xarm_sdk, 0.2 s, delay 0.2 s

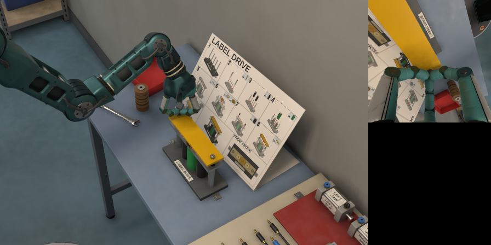R 550 -53 166, 0 0 -100, -45 89 0, 3, tips 0 -11 135, 8 5 134, -8 5 134. Base. Camera -37 -922 1263, 39 56 -74, 82 -57 1
arm.set_servo_cartesian([550.3, -53.4, 166.3, 179.9, -0.1, -153.1])
arm.set_gripper_position(18)
arm.move_thumb(0.0, -11.2, 134.5)
arm.move_index(8.0, 4.6, 134.3)
arm.move_middle(-7.9, 4.5, 134.2)
base.move(0.0, 0.0, 0.0)

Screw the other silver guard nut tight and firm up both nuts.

arm.set_servo_cartesian([548.9, -55.3, 147.7, 179.8, -0.2, -133.9])
arm.set_gripper_position(53)
arm.move_thumb(0.0, -13.0, 136.2)
arm.move_index(11.1, 6.5, 136.8)
arm.move_middle(-10.8, 6.3, 136.4)
base.move(0.1, 0.0, 0.0)
